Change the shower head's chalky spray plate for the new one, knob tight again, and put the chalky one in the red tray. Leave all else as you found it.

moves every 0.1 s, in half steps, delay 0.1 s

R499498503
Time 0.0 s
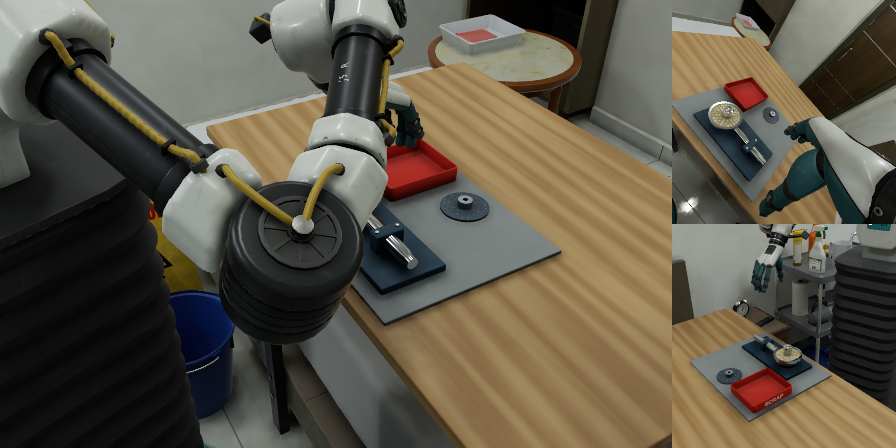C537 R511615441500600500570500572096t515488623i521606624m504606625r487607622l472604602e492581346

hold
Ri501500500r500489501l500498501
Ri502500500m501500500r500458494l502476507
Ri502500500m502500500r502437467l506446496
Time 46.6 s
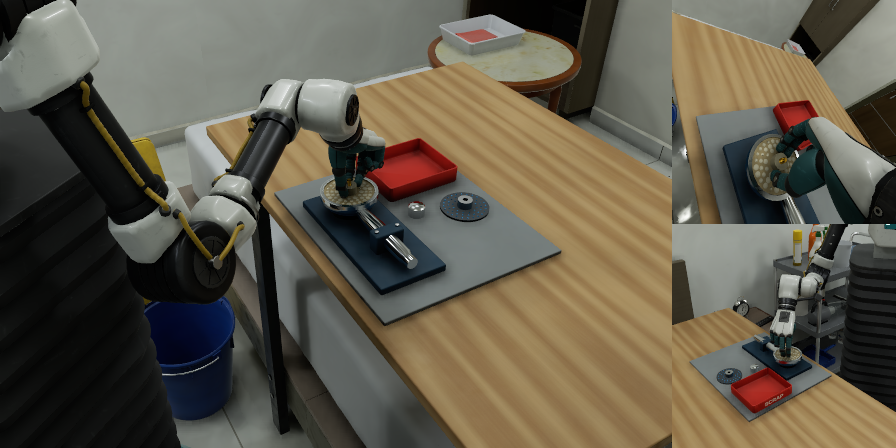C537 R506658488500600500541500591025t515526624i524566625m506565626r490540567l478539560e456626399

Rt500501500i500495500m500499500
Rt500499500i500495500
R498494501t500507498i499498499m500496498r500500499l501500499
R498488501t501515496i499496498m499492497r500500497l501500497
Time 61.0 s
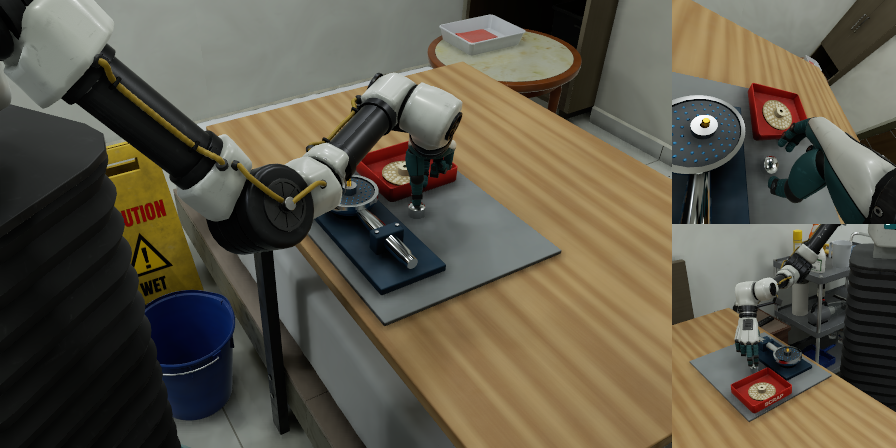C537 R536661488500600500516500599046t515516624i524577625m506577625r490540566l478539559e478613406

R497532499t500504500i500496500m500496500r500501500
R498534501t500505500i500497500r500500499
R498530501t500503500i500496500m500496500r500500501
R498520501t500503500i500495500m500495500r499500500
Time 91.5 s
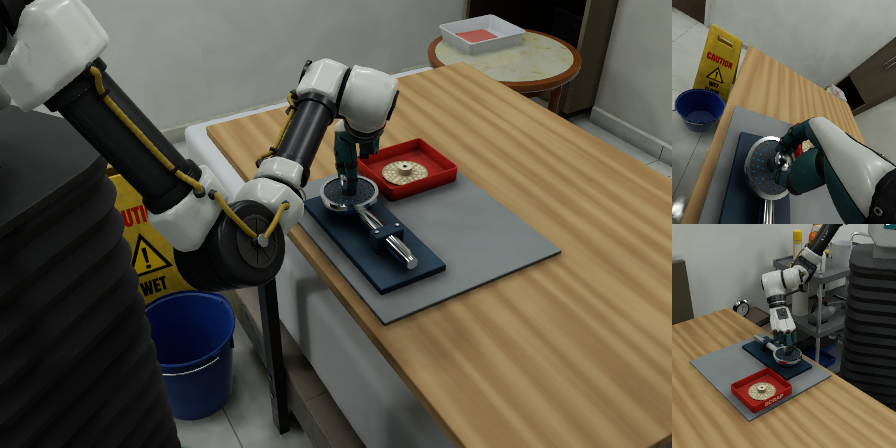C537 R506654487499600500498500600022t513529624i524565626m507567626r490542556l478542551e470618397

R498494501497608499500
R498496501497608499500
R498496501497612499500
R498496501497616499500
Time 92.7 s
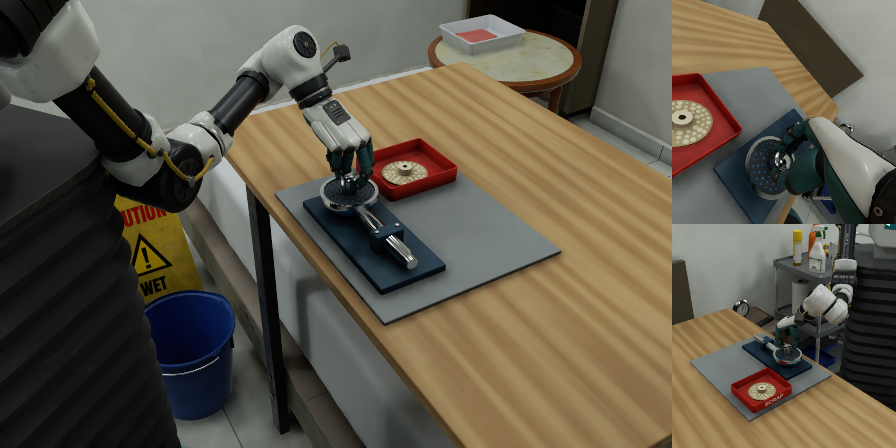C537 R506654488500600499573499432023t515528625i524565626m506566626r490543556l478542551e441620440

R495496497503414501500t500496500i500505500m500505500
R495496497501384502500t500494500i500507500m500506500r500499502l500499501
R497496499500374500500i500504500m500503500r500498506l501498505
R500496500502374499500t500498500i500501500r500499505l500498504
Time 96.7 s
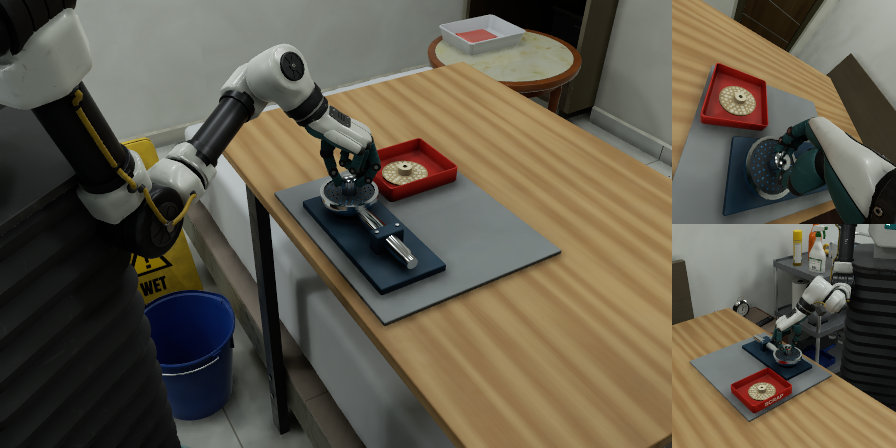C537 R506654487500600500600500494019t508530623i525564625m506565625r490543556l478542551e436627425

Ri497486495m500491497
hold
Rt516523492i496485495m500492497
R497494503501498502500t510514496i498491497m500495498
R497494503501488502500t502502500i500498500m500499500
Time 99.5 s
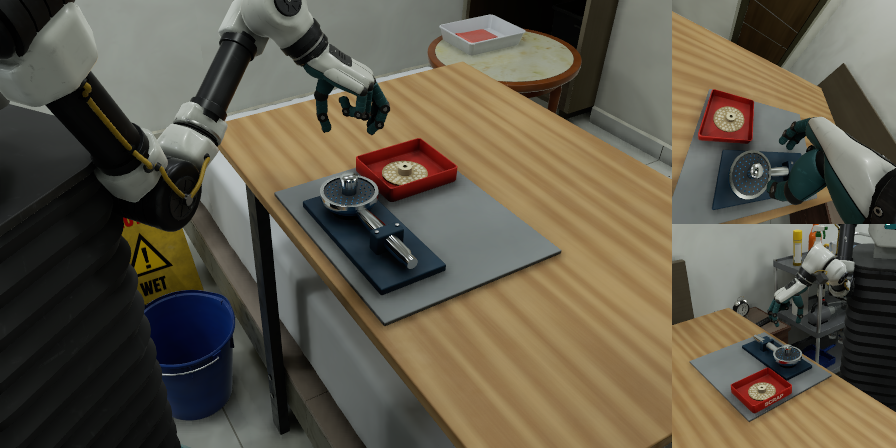C537 R506629487500600500600500500056t515511624i524582625m506582625r490540566l479539559e441623434

hold
hold
hold
hold
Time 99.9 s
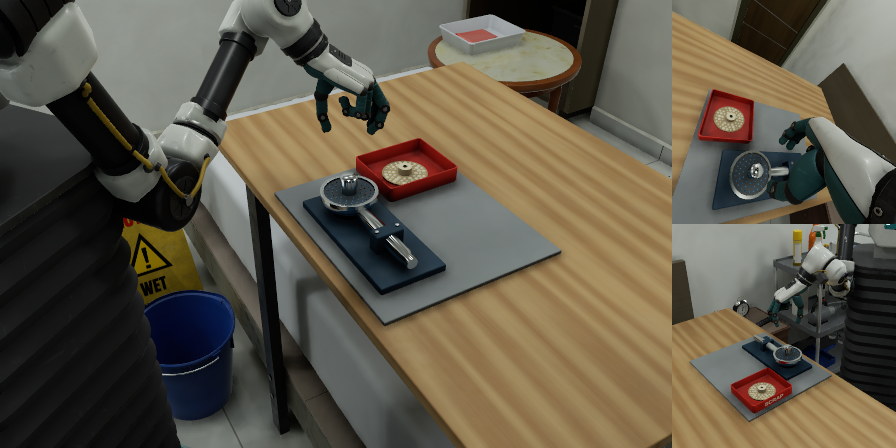C537 R506629487500600500600500500056t515511624i524582625m506582625r490540566l479539559e441623434

done
